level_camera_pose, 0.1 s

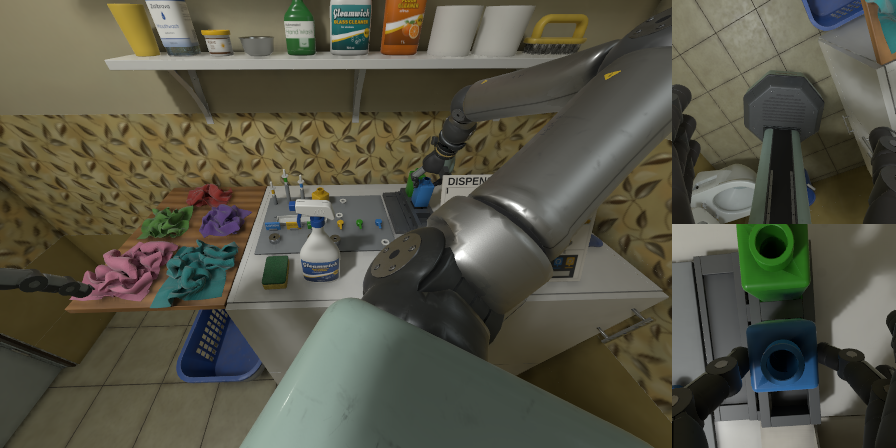R 312 424 666, 0 94 35, 100 -1 4, 44, tips 0 -32 145, 23 80 145, 0 29 146, -23 78 145. L -392 274 102, 0 100 0, 49 0 87, 126, tips 0 76 145, 23 -74 147, 0 -74 147, -23 -74 147. Base. Head -61 42. Camera 1406, 0 68 74, 100 0 0
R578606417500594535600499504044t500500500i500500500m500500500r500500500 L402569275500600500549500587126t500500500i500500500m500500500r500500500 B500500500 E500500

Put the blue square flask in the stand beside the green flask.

R578607416500594535600499504029t500516496m500475492
